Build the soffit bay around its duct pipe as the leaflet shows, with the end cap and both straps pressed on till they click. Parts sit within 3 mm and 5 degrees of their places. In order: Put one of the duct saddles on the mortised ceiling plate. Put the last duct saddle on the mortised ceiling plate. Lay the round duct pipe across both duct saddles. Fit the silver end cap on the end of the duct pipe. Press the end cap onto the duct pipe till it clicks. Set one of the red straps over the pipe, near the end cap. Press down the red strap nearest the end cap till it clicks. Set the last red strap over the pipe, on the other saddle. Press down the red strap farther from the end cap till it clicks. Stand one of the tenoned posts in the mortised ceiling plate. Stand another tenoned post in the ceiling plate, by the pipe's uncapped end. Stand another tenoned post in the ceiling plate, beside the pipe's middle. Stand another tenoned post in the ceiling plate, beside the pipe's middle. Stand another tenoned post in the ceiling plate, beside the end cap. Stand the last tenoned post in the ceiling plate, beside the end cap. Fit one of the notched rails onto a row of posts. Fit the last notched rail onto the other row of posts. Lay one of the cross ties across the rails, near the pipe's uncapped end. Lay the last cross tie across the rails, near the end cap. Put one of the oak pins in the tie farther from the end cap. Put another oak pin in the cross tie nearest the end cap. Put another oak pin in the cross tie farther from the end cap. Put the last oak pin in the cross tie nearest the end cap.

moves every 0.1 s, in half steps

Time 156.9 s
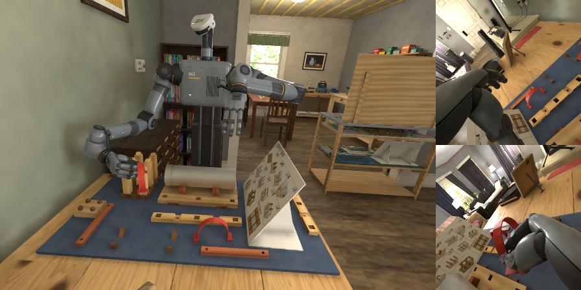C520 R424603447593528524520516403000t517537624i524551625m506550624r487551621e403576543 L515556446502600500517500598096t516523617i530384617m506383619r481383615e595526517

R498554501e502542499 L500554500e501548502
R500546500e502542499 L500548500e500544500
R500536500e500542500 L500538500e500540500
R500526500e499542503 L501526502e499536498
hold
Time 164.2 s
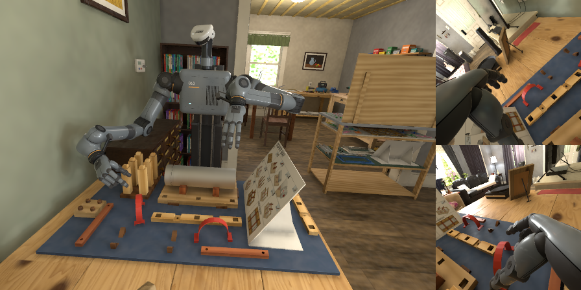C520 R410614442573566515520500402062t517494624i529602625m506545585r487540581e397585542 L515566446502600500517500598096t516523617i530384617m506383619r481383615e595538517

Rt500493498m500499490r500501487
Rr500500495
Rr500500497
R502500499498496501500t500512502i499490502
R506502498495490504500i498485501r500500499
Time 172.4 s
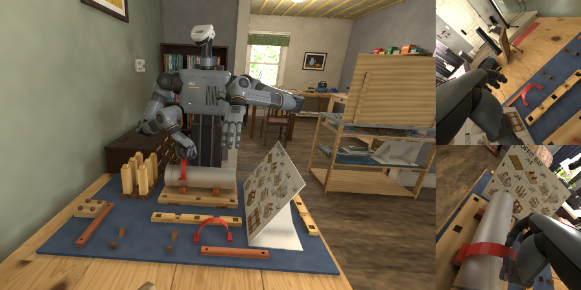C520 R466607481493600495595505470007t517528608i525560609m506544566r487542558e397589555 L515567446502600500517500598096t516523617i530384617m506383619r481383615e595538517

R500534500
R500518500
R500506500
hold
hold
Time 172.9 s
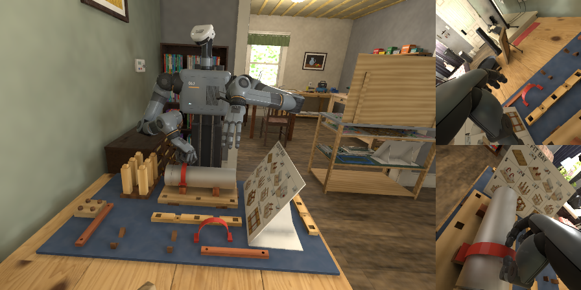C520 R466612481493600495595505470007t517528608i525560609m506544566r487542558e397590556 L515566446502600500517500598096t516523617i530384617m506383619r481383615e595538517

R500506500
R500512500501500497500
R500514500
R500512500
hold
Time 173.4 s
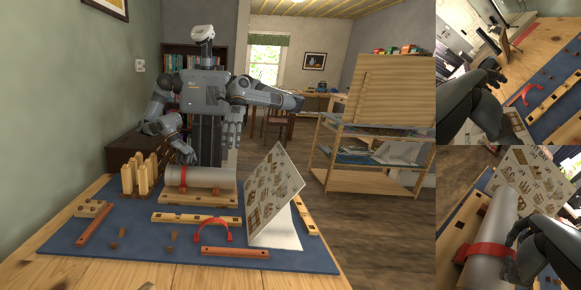C520 R466614481494600496595504470007t517529608i525560609m506544566r487542558e397590557 L515566446502600500517500598096t516523617i530384617m506383619r481383615e595538517

Rt503505498
hold
hold
Rt501502499i500497499
Rt499500500i500499500
Rt500499500i500501500
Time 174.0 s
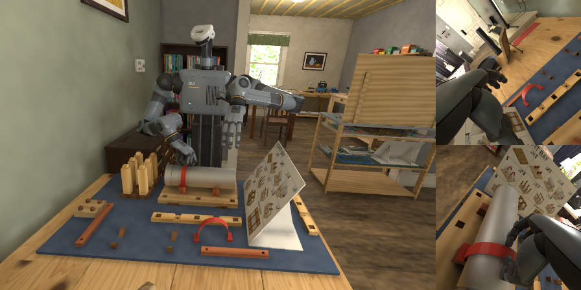C520 R466615481494600496595504471007t517528608i525560610m506544566r487542558e397590557 L515566446502600500517500598096t516523617i530384617m506383619r481383615e595538517

Rt500498500i500502500
Rt500497500i500503500
Rt500496500i500503500
Rt500492501i501509500m500500503r500499503
Rt501492501m500500506r500499505
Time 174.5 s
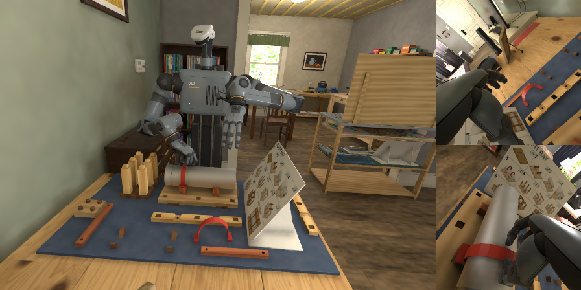C520 R466615481494600496595504470015t516523608i526565610m506544566r487542558e397590557 L515566446502600500517500598096t516523617i530384617m506383619r481383615e595538517

Rt501496499m500500506r500499505
Rt501502499m500500505r500499505
Rt500504499i500500499m500500504r500499504
hold
R498496501
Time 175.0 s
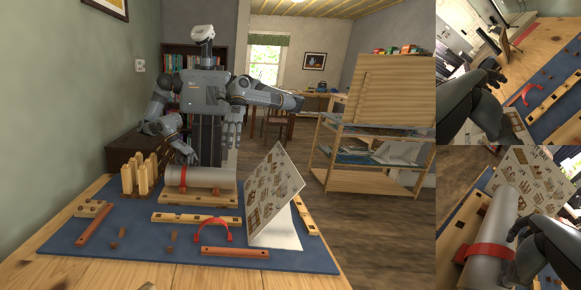C520 R466615481494600496595504470019t517522608i526570609m506544574r487540566e397590557 L515566446502600500517500598096t516523617i530384617m506383619r481383615e595538517

R498488501503500497500r500500501
R498484501505500496500
R497482499506500493500
R497488499506500493500
R500494500
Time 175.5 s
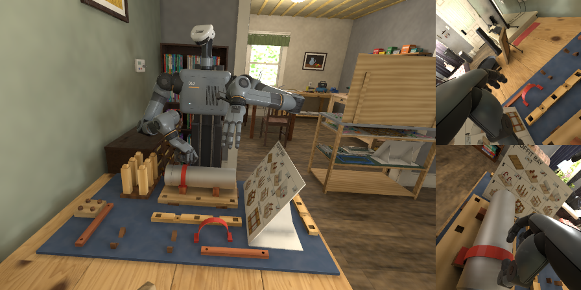C520 R465611481499600500596501470018t517522608i526570609m506544575r487540567e397590556 L515566446502600500517500598096t516523617i530384617m506383619r481383615e595538517

hold
hold
R500500500
Rt500505500i499495500
hold
hold
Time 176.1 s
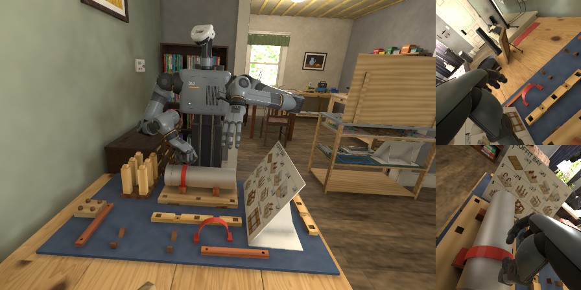C520 R466611481499600500596501470012t517526608i526566609m506544575r487540567e397590556 L515566446502600500517500598096t516523617i530384617m506383619r481383615e595538517

Ri499495500
Rt500501500
Rt500502500i499495500
Rt500503500i500495500
Rt500504500i500495500
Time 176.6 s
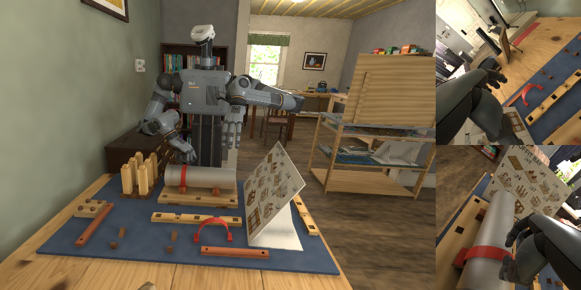C520 R466611481499600500596501470005t517529608i525559609m506544575r487540567e397590556 L515566446502600500517500598096t516523617i530384617m506383619r481383615e595538517

Ri500495500
Rt500503500i500495500
Rt500503500i500495500
Rt500504500i500495500
Rt500505500
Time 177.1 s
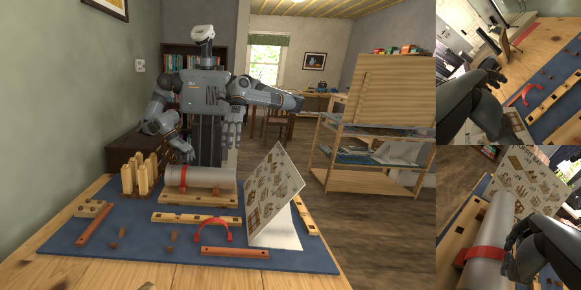C520 R465611481499600500596501470000t517535608i524551609m506544575r487540567e397590556 L515566447502600500517500598096t516523617i530384617m506383619r481383615e595538517

Rt500505500
R500502500t500505500
R500508500502500499500t500505500
R501512502t500502499i500498499e507504506
R501516502t501502498i500497498m500500498r500500498e506506508
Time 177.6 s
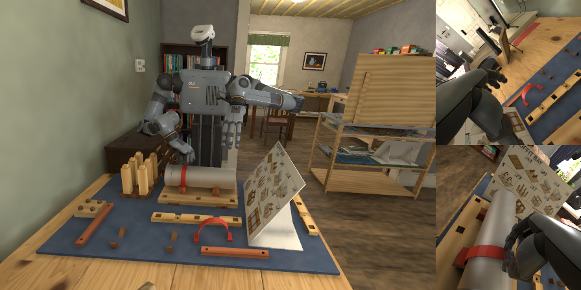C520 R466613481500600501596501471000t517539608i524551609m506544575r487540567e398590557 L515566446502600500517500598096t516523617i530384617m506383619r481383615e595538517

R498516501m500500497r500500497e503504507
R498516501m500500497r500500497
R500514500m500500497r500500497
R500518500t501508497i499493496r500501498
R500520500t502514493i499487492m500500497r500501498
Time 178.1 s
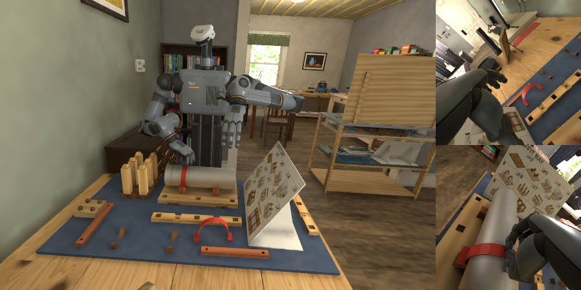C520 R466615481500600500596500470000t517540606i524549607m506544570r487541562e398590558 L515566447502600500517500598096t516523617i530384617m506383619r481383615e595538517

Rt503517491i499485489m500500497r500500497
R497512499i499486490m500500497r500500497
R497504499m500500497
R497494499m500500497r500501498
R498482501m500500497r500501498
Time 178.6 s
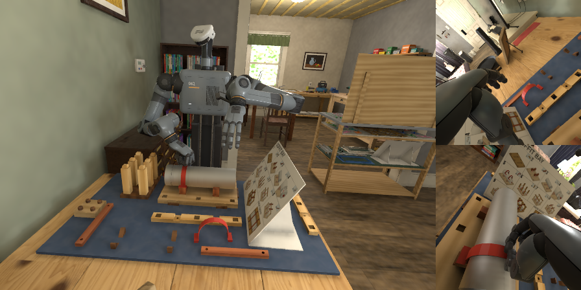C520 R465614481499600501596501470000t515542605i524547607m506544565r487542558e398591558 L515567446502600500517500598096t516523617i530384617m506383619r481383615e595538517

R500476500t505512494i499490493m500501498
R500480500t505511495r500501499
R500488500i499491494m500500501
Rt504510495i499492494r500500501
Rt504509496i499492495
Rm500500501
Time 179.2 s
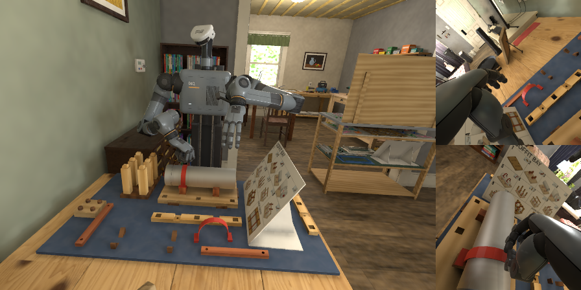C520 R466611481499600501596501470000t515542606i524548608m506544565r487542558e398590556 L515566446502600500517500598096t516523617i530384617m506383619r481383615e595538517

Rt504507497i500494496m500501498r500501498
Rt503502499i500498498m500500497
Rt502500500i500501500m500500497r500501498
Rt501499500i500501500m500500501r500499501 Lt501499501i500502502m500511502r500504501
Rm500500504r500499503 Lt500495503i499506504m500542497r503528504
Rm500500505r500499504 Lt500492504i499509505m500562478r505564487
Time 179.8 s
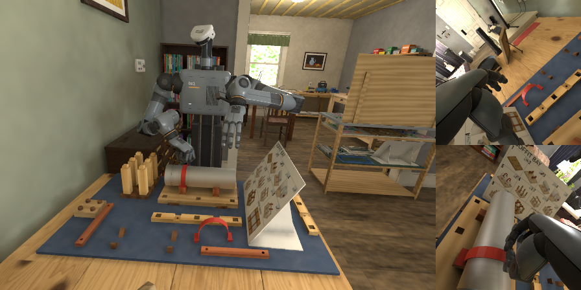C520 R465611481499600501596501470000t516540607i524551609m506545564r487542557e398590556 L515566446502600500517500598096t517522618i530386619m506400620r482392617e595538517

Rt501501499r500499503 Lt500491504i499509504m500556457r505567462
Rm500500502 Lm500530461r503543454
Ri500499499 Lr501514466
Rr500500501
Lr500500494
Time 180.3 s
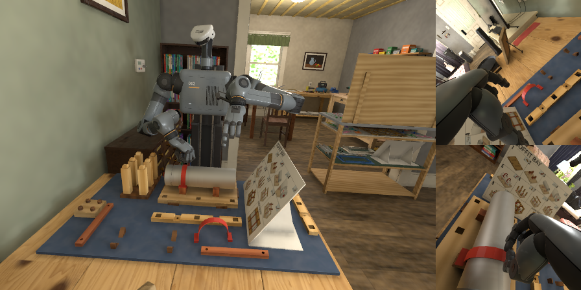C520 R465611481499600501596501470000t516540607i524550608m506544568r487541560e398590556 L515566447502600500517500598071t517513622i529394623m506456575r487460569e595538517

Rm500499501
R500496500 L498502496t500490502i499510502
R500488500 L496512486500496500500t500484501i499515502
R500480500 L493528473500492500500t500483496i499516497
R500478500 L488546453500486500500t500487491i499512492
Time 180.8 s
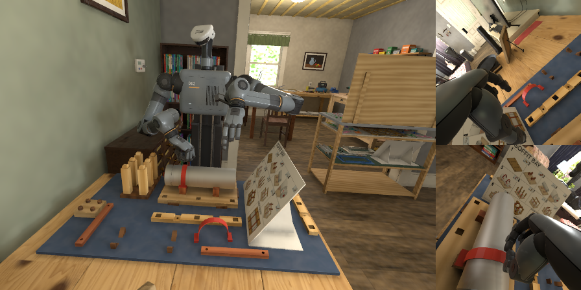C520 R466608481499600501596501471000t516540607i524550608m506544569r487541561e398590555 L514569444502600500514500599048t517497623i528410624m506456575r487460567e593540515

R500480500 L482560438500480500500t500488485i499511486
L480570428500478500500t500489489i499511488
R499496498 L480574424497476499500t500490493i499511492
L481574425497476499500t500498500i500502500m500500499r500500499
L481574430498478501500t500499499i500501499m500501500
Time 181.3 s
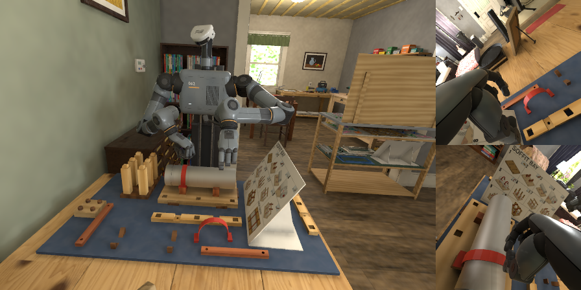C520 R465606481499600501596501470000t516540607i524550608m506544569r487541561e398590554 L509588425502600501494499600024t517482608i526426610m506456575r487460567e578550505

L481574432498480501500t500498499i500503499
L484574437497480499500t500491497i499509496m500500498r500500498e439520474
L484574444496482500500t500500499i500501500m500500499r500500499
Rt501502500 L487574449496484502500t500499500i500501500r500500501
L488574457498486501500t500502501i500497501m500500501
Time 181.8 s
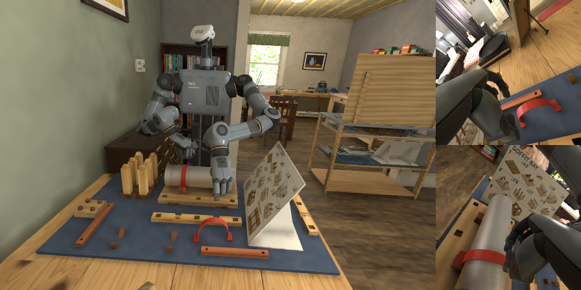C520 R465606481499600501596501470000t516540607i524551608m506544569r487541561e398590554 L505607408502600501477500597019t517479607i526430608m506457574r487460566e561556498

L493568468498490501500
L497556482498494501500
L499540492
R501500502 L499520498
hold
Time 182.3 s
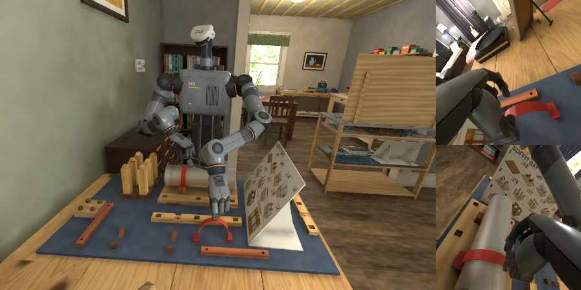C520 R465606481499600501596501470000t516540607i524551608m506544569r487541561e398590554 L504620403502600500473500596020t517479607i526429608m506456574r487460567e553560498

L500500500
hold
Rt501501499 L502502499
L502510499
L504518498500498500500
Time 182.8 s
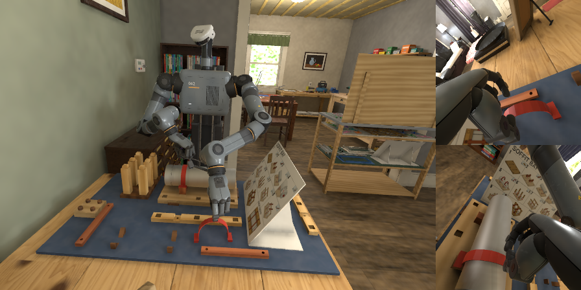C520 R466606481499600501596501470000t516540607i524551608m506544569r487541561e398590554 L504622403502600500472500596020t517479607i526429608m506456574r487460567e553560498

L504526498
L502528499
L500524500
L500516500
L500508500
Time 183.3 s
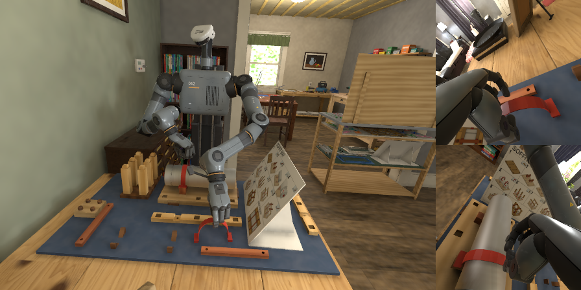C520 R465606481499600501596501470000t516540607i524551608m506544569r487541561e398590554 L505628403502600500472500596020t517479607i526429608m506456574r487460567e550562499

L500502500e501494497
L500500500
hold
Lt500496500i500503500
Lt500495500i499504500
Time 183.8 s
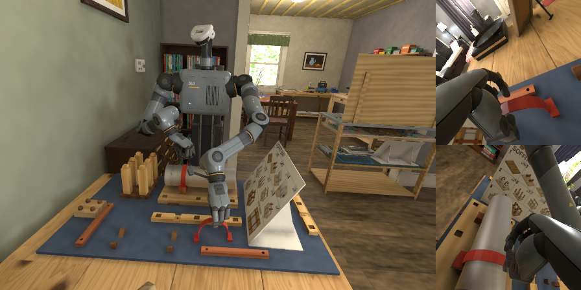C520 R466606481499600501596501470000t516540607i524551608m506544569r487541561e398589554 L504628403502600500472500596017t517477608i526430608m506456574r487460567e550561498

Li500504500
Li500504500
Li500504500
Lt500498500i500504500
Lt500497500i500504500
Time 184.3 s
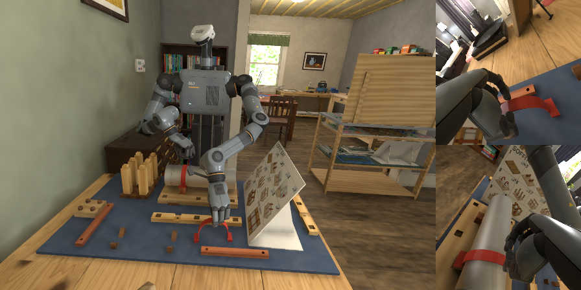C520 R466606481499600501596501470000t516540607i524551608m506544569r487541561e398589554 L504628403502600500472500596010t517473608i525436608m506456574r487460567e550561498

Lt500497500i500504500
Lt500501500i500504500
Lt500500499i500501499
Lt501497498i500502498m500500497r500500497
Li500501499
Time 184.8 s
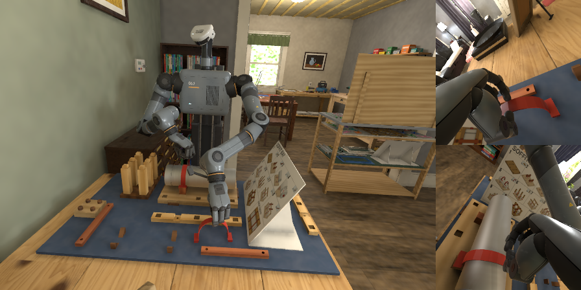C520 R466606481499600501596501470000t516540607i524551608m506544569r487541561e398589554 L504628403502600500472500596008t517472607i525439608m506456573r487460565e550561498

L500498500t501496499i500503499m500500497r500500497
L500488500t500497500m500500497r500500497
L500480500m500500497r500500497
L500476500i500503499m500500497r500500497
L500478500t501496499i500503499m500500497r500500497
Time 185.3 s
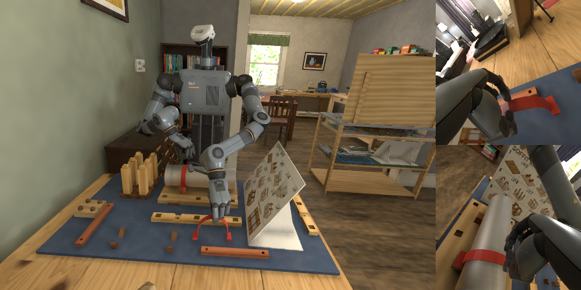C520 R466606481499600501596501470000t516540607i524551608m506544569r487541561e398589554 L504624403502600500472500596007t517471608i525439608m506456568r487460561e551561498

Li500503499m500500497r500499498
L500496500r500499498
hold
hold
L500482500
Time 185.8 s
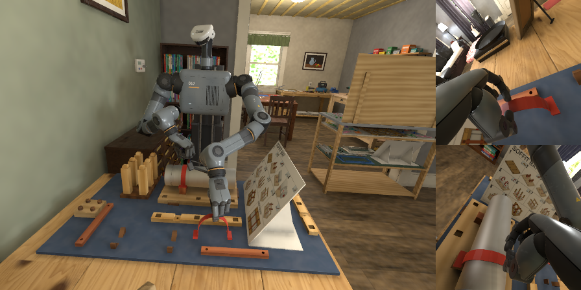C520 R466606481499600501596501470000t516540607i524551608m506544569r487541561e398589554 L504623403502600500472500596007t517471608i525439608m506456566r487459558e552560498

L500462500
L500434500
L501412502
L501398502500502500500e528462488
L499392507500504500500e527458486
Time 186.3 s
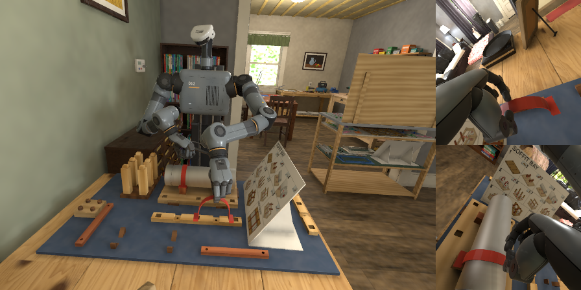C520 R466606481500600501596501470000t516540607i524551608m506544569r487541561e398590554 L504602403501600499472501596007t517471608i525439608m506456566r487459558e557554496

L500390515502510499500e529460492
L500394526502518499500e536464498
L500404546501530497500
L501424567503540497500
L503458582504550498500
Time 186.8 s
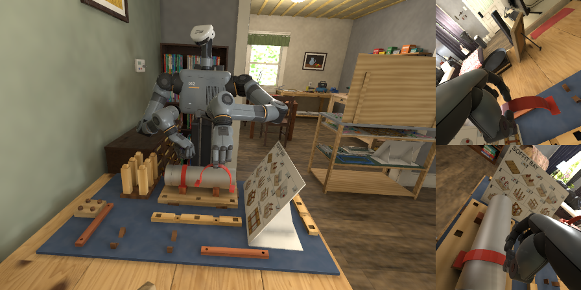C520 R465606481500600501596501470000t516540607i524551608m506544569r487541561e398590554 L504577415503600499498501600007t517471608i525439608m506456566r487459558e569546497

L501488589504556498500
L503508592504558498500e571492548
L501514593504558498500
L501518593504558498500
L499518594504558498500
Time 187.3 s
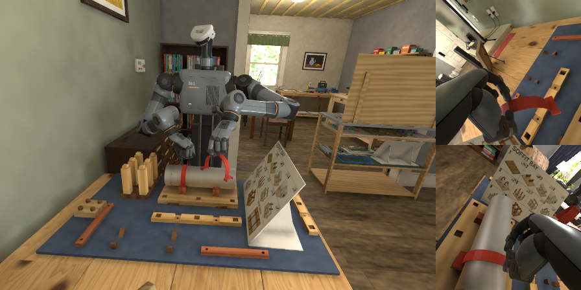C520 R466606481500600501596501470000t516540607i524551608m506544569r487541561e398590554 L505580440506600499549498587007t517471608i525439608m506456566r487459558e587544510

L501518593503558497500
L501520593503558497500
L501520593503558497500
L501522593504558498500
L500528591502558499500
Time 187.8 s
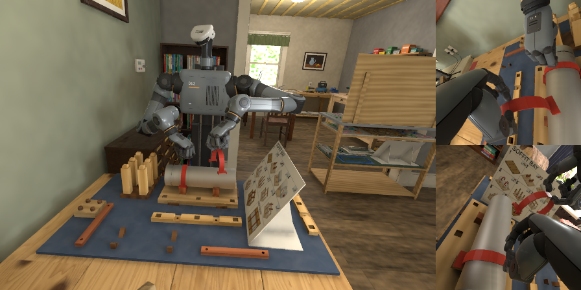C520 R466606481500600501596501470000t516540607i524551608m506544569r487541561e398590554 L505585464508600497586494550007t517471608i525439608m506456566r487459558e598539522

L500538587501554497500
L500550572501544497500
L500558555502534499500
L501554532502520499500
L499542513502508499500
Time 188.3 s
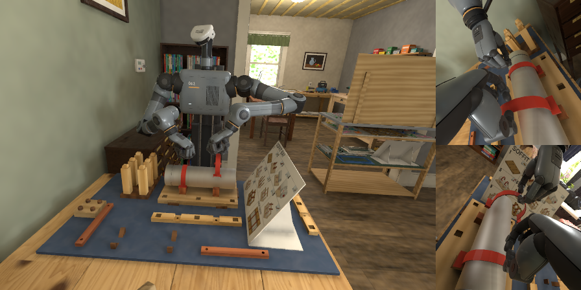C520 R466606481499600501596501470000t516540607i524551608m506544569r487541561e398590554 L505598479509599494597493521007t517471608i525439608m506456566r487459558e602539529

L500524504
hold
hold
hold
L500508500498502501500
L499522503496502502500
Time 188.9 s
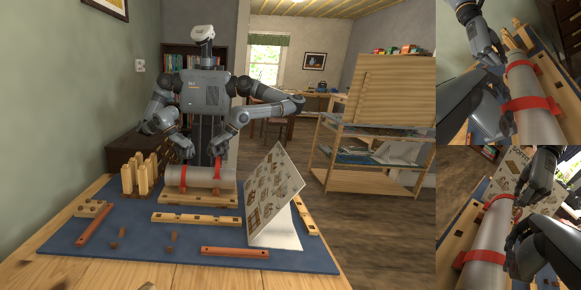C520 R466606481499600501596501470000t516540607i524551608m506544569r487541561e398589554 L505602479508599494598493520007t517471608i525439608m506456566r487459558e601541529

L499536503
L499544503
L500542500
L500536500
L501520502
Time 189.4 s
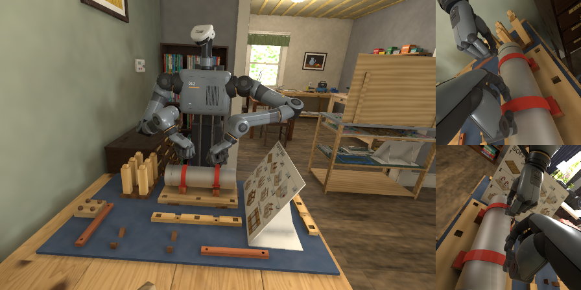C520 R466606481499600501596501470000t516540607i524551608m506544569r487541561e398589554 L505612480508599494598493520007t517471608i525439608m506456566r487459558e600547531

L501506502
hold
hold
L500504500497500499500
L500510500
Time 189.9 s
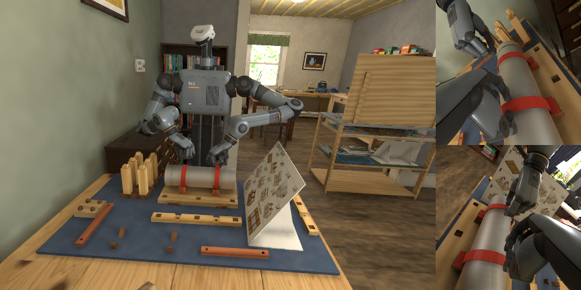C520 R466606481499600501596501470000t516540607i524551608m506544569r487541561e398589554 L505613480509599492598493520007t517471608i525439608m506456566r487459558e600548531

L498512501
L498512501
hold
hold
hold
Lt500498499i500502500
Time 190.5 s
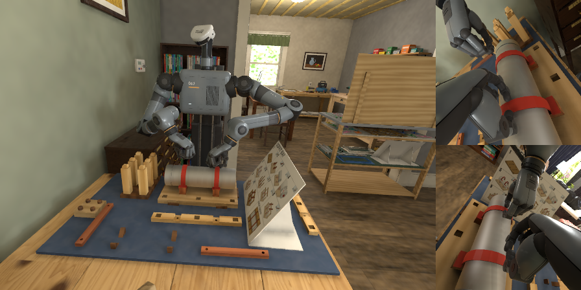C520 R466606481499600501596501470000t516540607i524551608m506544569r487541561e398589554 L505615480508599492598493520007t517471608i525439608m506456566r487459558e600549531

Lt500500499i500501500
Lt500501500i500499500
Lt500502500i500498500
Lt500503500i500497500
Lt500503501i500496500
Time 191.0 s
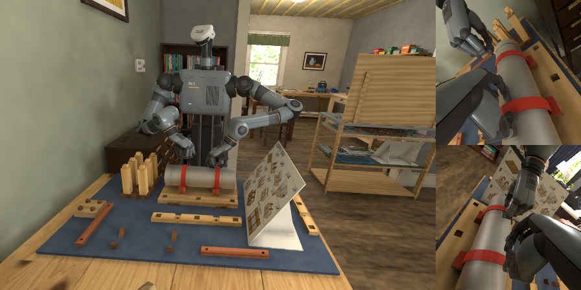C520 R466606481499600501596501470000t516540607i524551608m506544569r487541561e398590554 L505615480508599492598493520011t517474608i525437608m506456566r487459558e600549531

Lt500507501i500493500m500500503r500501503
Rt501501500 L500500500t501507501m500500506r500501505
Lt500502499i500496500m500500506r500501506
Lt500499499m500500505r500500505
Rt501501499 Lm500500503
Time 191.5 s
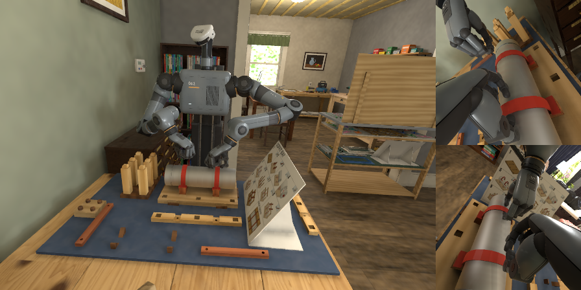C520 R466606481499600501596501470000t516540607i524551608m506544569r487541561e398590554 L505615480509599492598493520018t517478608i526430608m506457573r487460565e600549531

Lt500499500m500500502r500500502
L500494500501500502500
L499486498504500505500m500500501
L501482497508500508500
L501484497508500509500e507476495
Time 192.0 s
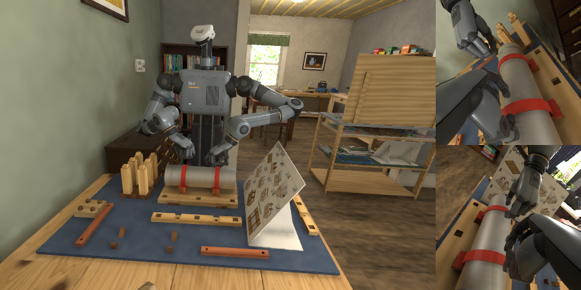C520 R466606481499600501596501470000t516540607i524551608m506544569r487541561e398589554 L505612480504600496598496520018t517478608i526430608m506457575r487460566e600547531

L501488497508500509500
hold
hold
hold
Lt500495500i499504501
hold
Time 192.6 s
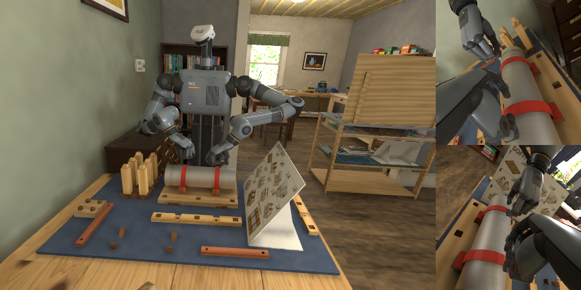C520 R466606481499600501596501470000t516540607i524551608m506544569r487541561e398590554 L505611479501600499598499520015t517475608i526432609m506457575r487460566e601544530

Li499505500
Lt500498500i499505500
Lt500498500i499505500
Lt500498500i499505500
Lt500497500i499506500
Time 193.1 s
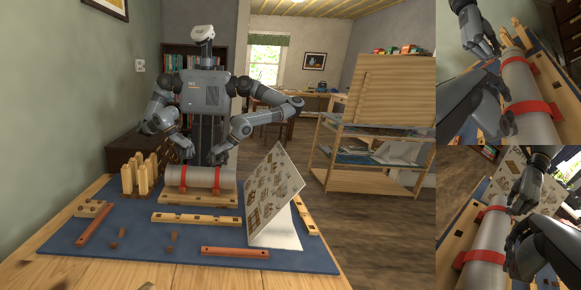C520 R466606481499600501596501470000t516540607i524551608m506544569r487541561e398590554 L505611479501600499598499520006t517471608i525440609m506457575r487460566e601544530

Lt500497500i499506500
Lt500497500i499506500
Lt500496500i499506500
Lt500496499i500505499
Lt500496499
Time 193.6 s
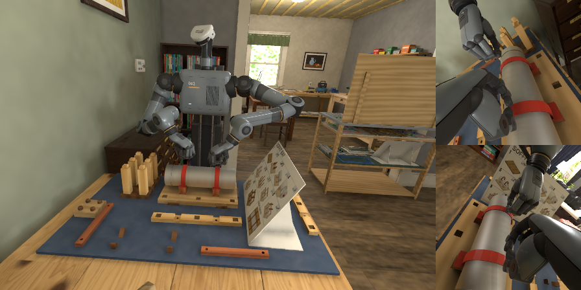C520 R466606481499600501596501470000t516540607i524551608m506544569r487541561e398590554 L505611479501600499598499520000t517466608i524449609m506457575r487460566e601544530

Lt500495500
hold
L500502500t500496500
L500506500503500501500t500495500
L500512500t501498499i500502499
